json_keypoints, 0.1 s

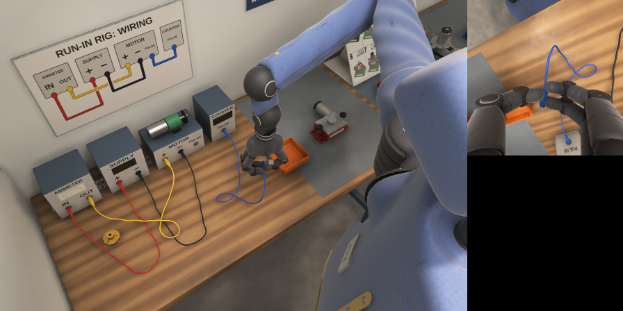R 399 -468 126, 1 -4 -100, 92 40 0, 2, tips 0 -14 159, 15 10 159, -15 11 160. Base. Camera 241 258 1142, 21 -58 -79, -95 -30 -3
{"arm": {"points": [397.5, -463.3, 245.8, 389.0, -472.1, 125.9, 409.0, -463.3, 125.9], "thumb": [0.0, -14.2, 158.5], "index": [15.2, 9.8, 159.5], "middle": [-15.2, 10.5, 160.1]}, "base": [0.0, 0.0, 0.000]}

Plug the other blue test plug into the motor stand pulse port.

{"arm": {"points": [454.7, -460.2, 239.0, 449.9, -469.2, 119.1, 466.4, -457.8, 119.2], "thumb": [0.0, 2.7, 147.4], "index": [15.2, -3.8, 151.6], "middle": [-15.2, -4.5, 151.1]}, "base": [-0.1, 0.0, -0.001]}
